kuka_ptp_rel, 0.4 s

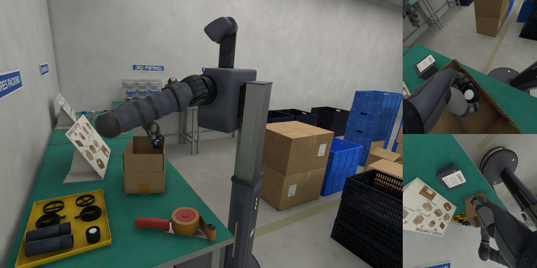R joints 54 21 -18 70 84 -104 145, 621 -112 359, 20 97 -10, -41 -1 -91, 30, tips 56 104 74, 27 144 97, 4 153 102, -18 145 98, -40 121 88. L joints 52 58 -65 126 87 -74 2, 330 154 221, -40 12 -91, -36 89 28, 39, tips 15 -19 124, 21 -71 125, 4 -73 125, -13 -66 122, -28 -68 109. Torso joints 816. Base. Camera -443 957 625, 51 -81 -30, -84 -55 5

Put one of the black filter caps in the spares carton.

R: PTP_REL {A1 -0.02, A2 0.02, A3 0.02, A4 0.06, A5 0.02, A6 -0.02, A7 0.03}
R: GRIP(29.0)
L: PTP_REL {A1 -9.48, A2 -3.51, A3 -6.44, A4 -9.84, A5 -9.92, A6 10.29, A7 -7.48}
L: GRIP(23.8)
